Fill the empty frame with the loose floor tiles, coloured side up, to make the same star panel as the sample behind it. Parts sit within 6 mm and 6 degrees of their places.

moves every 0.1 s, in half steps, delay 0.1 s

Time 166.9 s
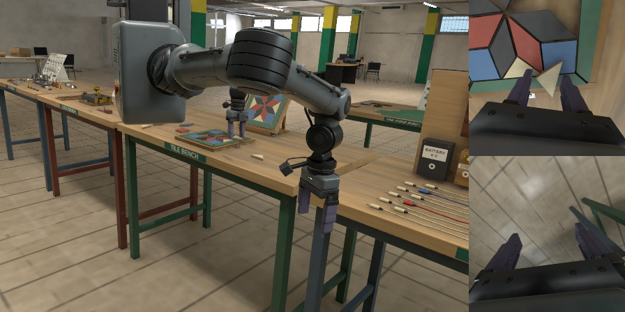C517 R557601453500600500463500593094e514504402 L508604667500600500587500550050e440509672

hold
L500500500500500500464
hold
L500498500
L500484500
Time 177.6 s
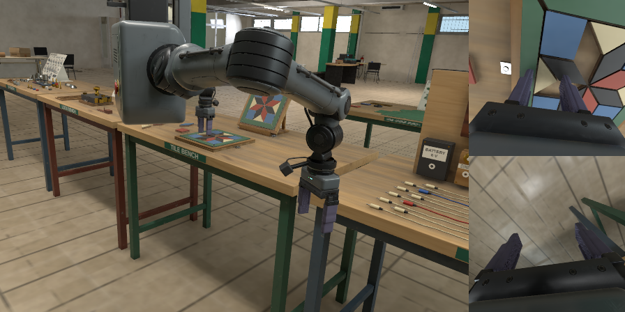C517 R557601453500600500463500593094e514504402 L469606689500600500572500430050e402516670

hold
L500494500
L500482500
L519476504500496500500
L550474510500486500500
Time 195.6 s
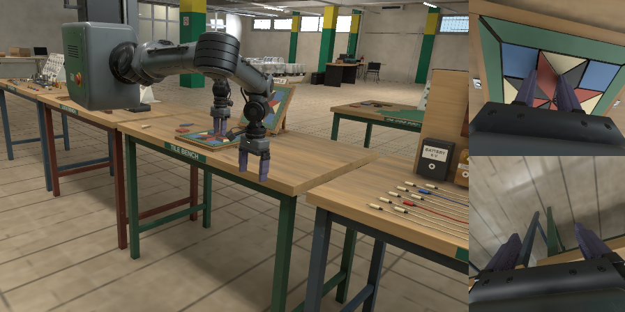C517 R522601530500600500441500581094e493504469 L488606688501600500573500431036e418510689

hold
hold
L500500500500500500514
hold
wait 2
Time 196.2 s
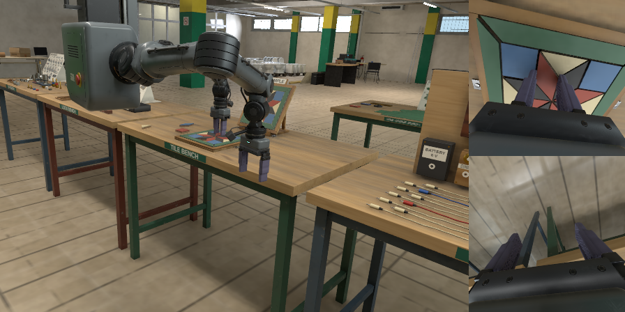C517 R522601530500600500441500581094e493504469 L488606688501600500573500431043e419511689

hold
hold
L500494500
L500484500
L485480506
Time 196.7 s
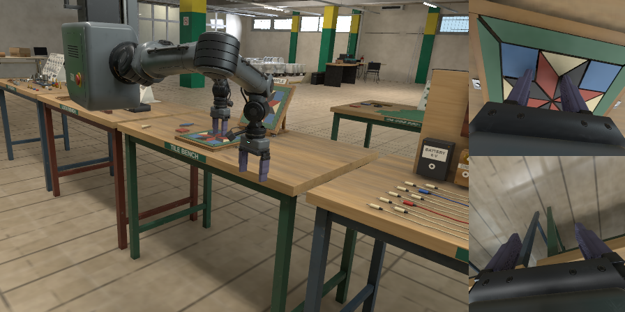C517 R522601530500600500441500581094e493504469 L488606688501600500573500431050e418511689

L462488515500498500500
L432496526500494500500
L406498537500492500500
L392500540499492502500
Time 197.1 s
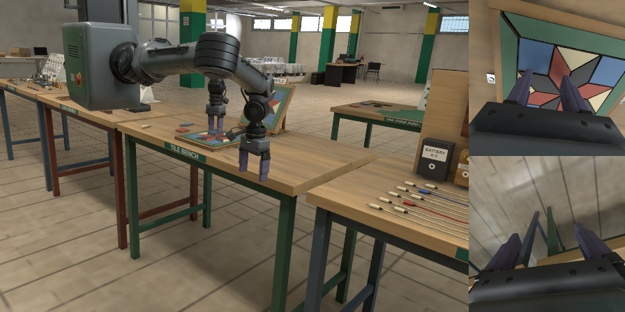C517 R522601530500600500441500581094e493504469 L480603691501600500574500433050e410508695

L390500541499492502500
L391500542500492500500e395490544
L391500542500492500500
L391500542499492502500
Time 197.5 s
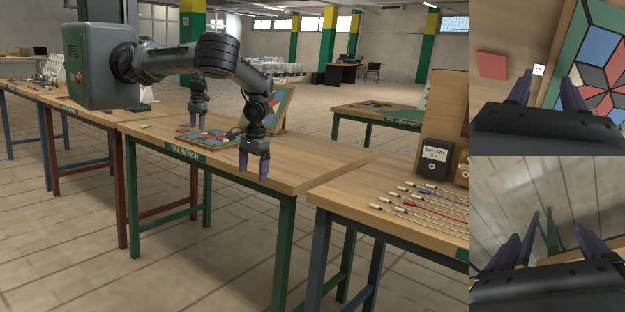C517 R522601530500600500441500581094e493504469 L456603700501600501578500437050e388507707

L391500542499492502500
L391500542500492500500
L390502541499492502500
L390500541499492502500
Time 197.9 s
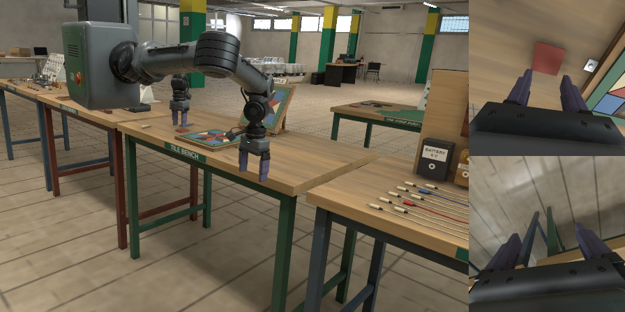C517 R522601530500600500441500581094e493504469 L432603710501600500582500443050e363507712

L392500540500492500500
L391500542500492500500
L390500541499492502500
L399502537499492502500
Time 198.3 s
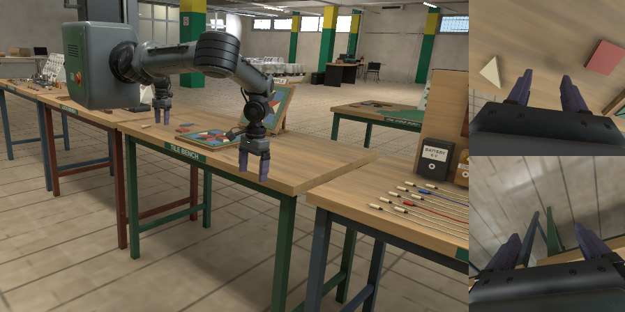C517 R522601530500600500441500581094e493504469 L408603719501600500585500448050e339511709

L411506535502494501500
L431510528502496501500
L451514518500496500500
L473512512
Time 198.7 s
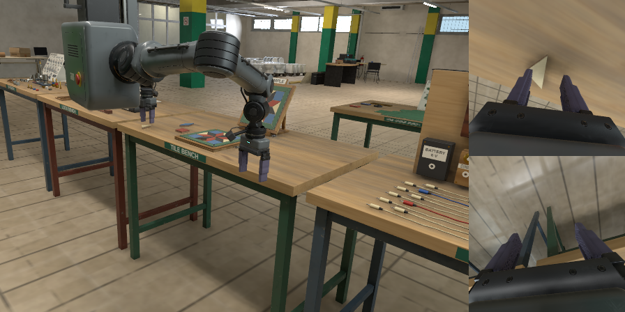C517 R522601530500600500441500581094e493504469 L388604726500600500588500452050e322515703

L488506505
hold
hold
hold
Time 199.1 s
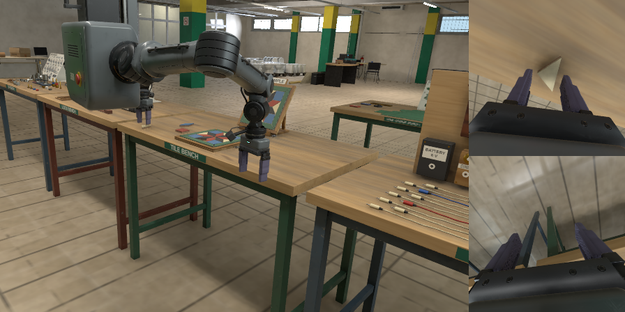C517 R522601530500600500441500581094e493503469 L384605727500600500588500453050e319516702

hold
L502510501
L503518504
L501518503
L500514500
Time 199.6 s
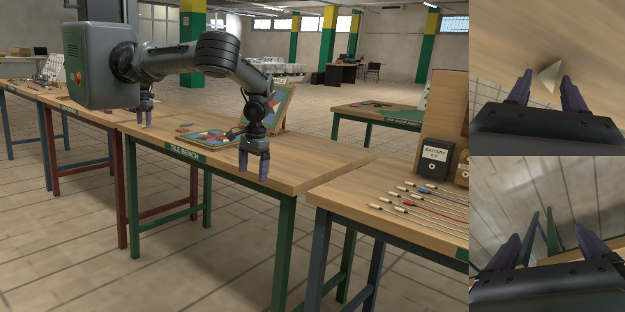C517 R522601530500600500441500581094e493503469 L385607728500600500588500453050e320516702

L501508498
hold
L500500500
hold
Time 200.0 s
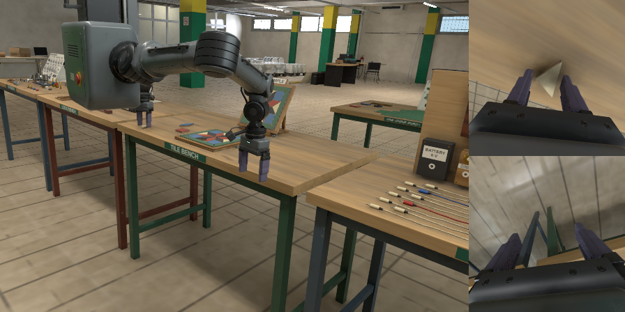C517 R522601530500600500441500581094e493503469 L385609728500600500588500453050e321516702

L500500500499500502460
L500500500499500502460
L500500500500500500460
L498500499500500500460
L498500499500500500490
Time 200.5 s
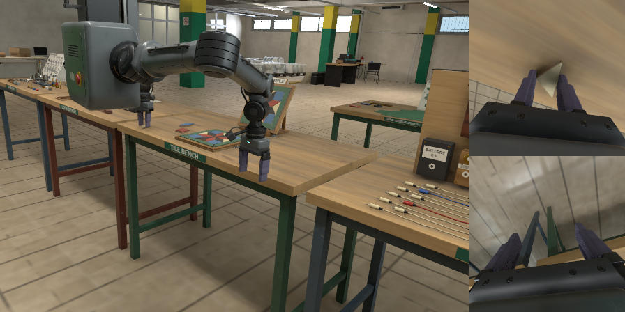C517 R522601530500600500441500581094e493503469 L385609728500600500588500453036e321516703

L500500500500500500490
L502496501500500500490
L502478501
L504458497500502500500
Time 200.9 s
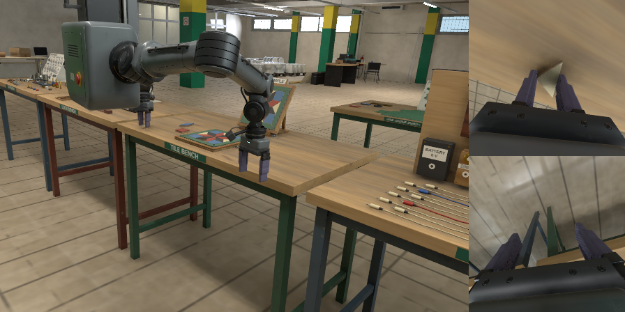C517 R522601530500600500441500581094e493503469 L385608728499600500588500452035e321516703

L520458484500512500500
L542472466500526500500
Re498500499 L568486449500542500500e547478522
L584496437500552500500
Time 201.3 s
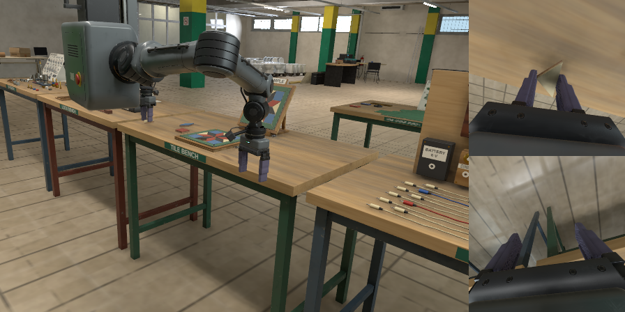C517 R522601530500600500441500581094e493503469 L391601723500600500581500441035e322515703

L590496434500556500500
L590500429498556499500
L590502429498554499500
L590500429498556499500
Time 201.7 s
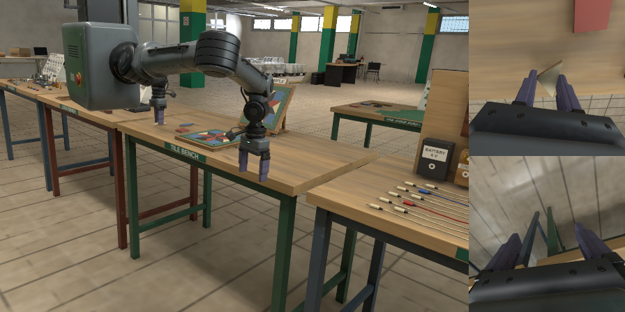C517 R522601530500600500441500581094e493503469 L411601708500600500549500413035e339509709

L591500432498556499500e605478509
Re499504497 L591500432500556500500
L591500432500556500500
L590500429498556499500
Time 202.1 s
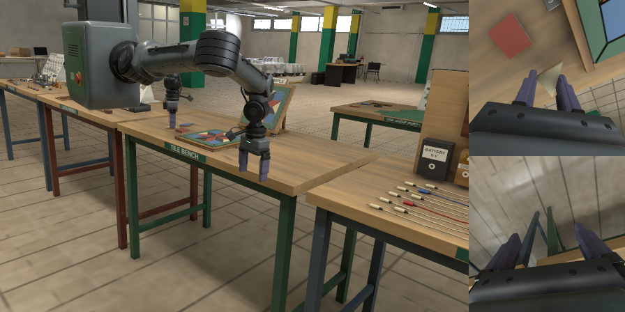C517 R522601530500600500441500581094e494503469 L431601693499600500508500400035e363505711

L590498429498554499500
L591500432500554500500e606488470
L591500432501556498500e605486460
L588500433501554498500e595490457
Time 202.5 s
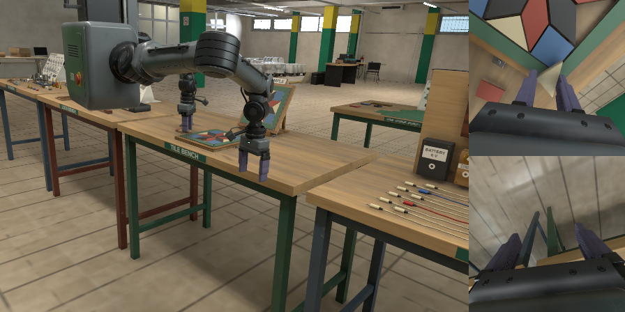C517 R522601530500600500441500581094e493504469 L451601677499600500466500406035e388503707

L578502438498548499500e586496454
L566504448498542499500
L548508463500530500500
L532512476500520500500
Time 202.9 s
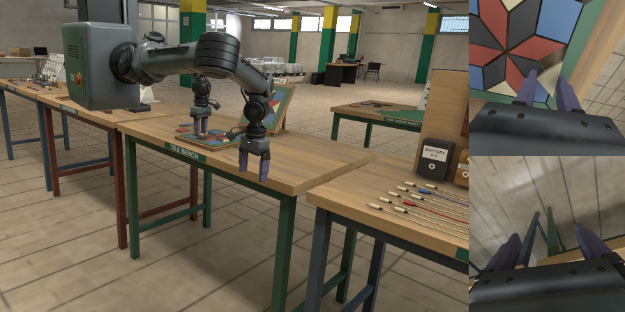C517 R522601530500600500441500581094e493504469 L468601664500600500435500424035e407502697

L515508490
L504502497
hold
hold
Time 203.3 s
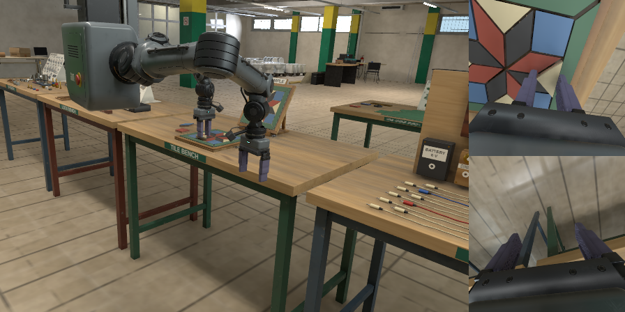C517 R522601530500600500441500581094e493504469 L470603662500600500431500428035e411503694

L498504499
L498506499
L497510501
L497512501
